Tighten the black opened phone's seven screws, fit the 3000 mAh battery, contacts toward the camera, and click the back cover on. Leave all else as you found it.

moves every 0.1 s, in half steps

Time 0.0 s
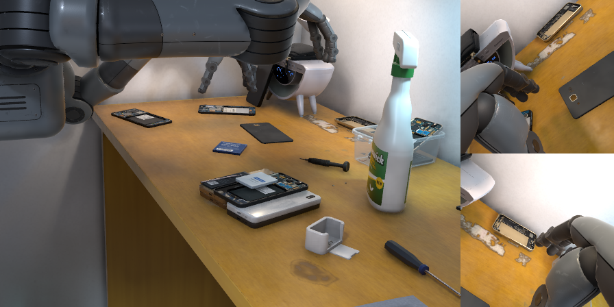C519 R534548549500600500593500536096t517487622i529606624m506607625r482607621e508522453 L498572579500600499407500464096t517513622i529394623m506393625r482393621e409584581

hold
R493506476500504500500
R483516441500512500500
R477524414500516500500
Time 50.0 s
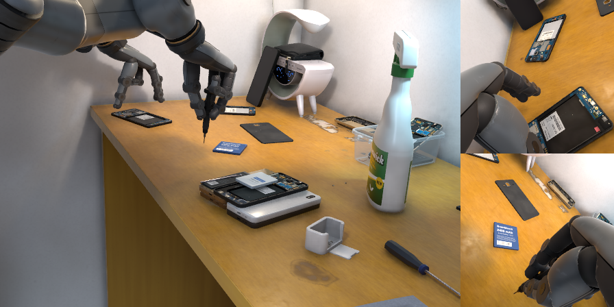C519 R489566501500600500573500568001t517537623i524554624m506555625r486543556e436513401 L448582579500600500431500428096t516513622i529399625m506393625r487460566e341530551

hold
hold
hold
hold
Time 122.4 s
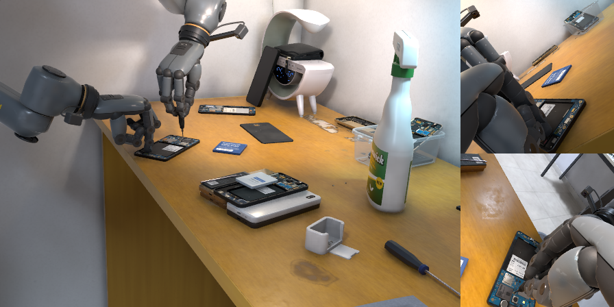C519 R476576536500600500447500415000t517538623i524554624m506555624r486543556e454496485 L461590521542588522422547458000t523456581i523462619m506456575r487460567e341535530

R493506496 Li500502499
R495506497e505498495
hold
R500504502
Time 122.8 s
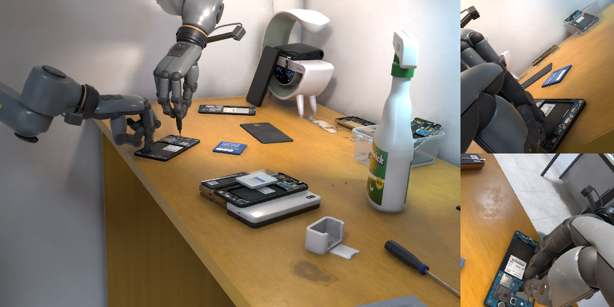C519 R475576536500600500447500415000t517538623i524554624m506555624r486543556e455496484 L461590521542588522422547458000t523456581i523462619m506456575r487460567e341535530

R498508500
R498508500
R500508500
hold
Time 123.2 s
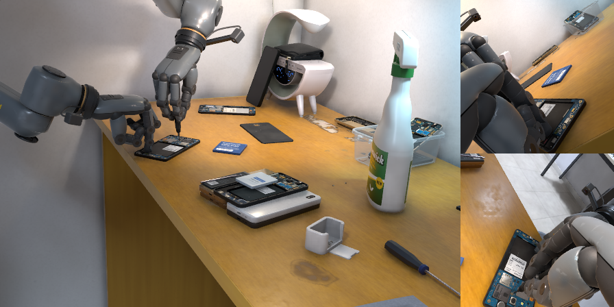C519 R474578536500600500447500415000t517538623i524554624m506555624r486543556e455496484 L461590521542588522422547458000t523456581i523461619m506456575r487460567e341535530

Li500502499
Rt501517494i500495498
hold
Rt501518493i500494498
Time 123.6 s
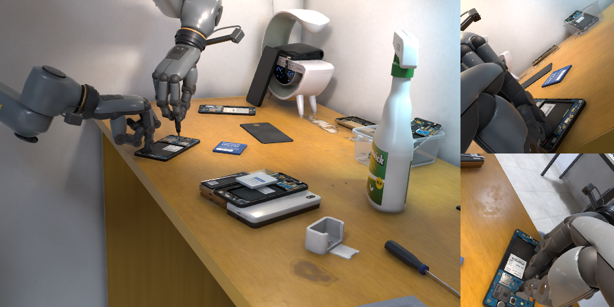C519 R474578536500600500447500415000t517538623i524553624m506555624r486543556e455496485 L461590521542588522422547458000t523456581i523461620m506456575r487460567e341535530

Rt502521491i500493497m500485492
Rt502522491i500492497 Li500502499
Rt502523490m500484491
hold
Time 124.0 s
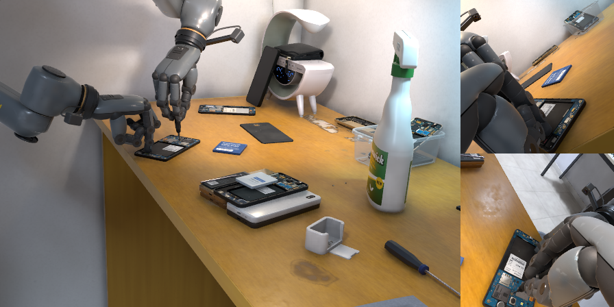C519 R474578536500600500447500415000t517538623i524553624m506556624r486543556e455496484 L461590521542588522422547458000t523456581i523461620m506456575r487460567e341535530

Rt501519492i500494497m500486492
Rt501514494i500496498m500487493
hold
R502504500500518500500
